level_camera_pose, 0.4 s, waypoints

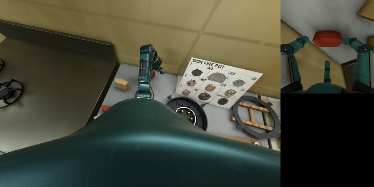R 82 643 485, -11 98 16, -99 -10 -9, 101, tips 0 -64 153, 49 28 152, -48 28 152. Base. Camera 757, 0 91 41, 100 0 0
R521661371489598516401490491101t500500500i500500500m500500500 B500500500

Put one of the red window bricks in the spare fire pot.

R521663370500600500400500492077t500515500i490494500m510493500
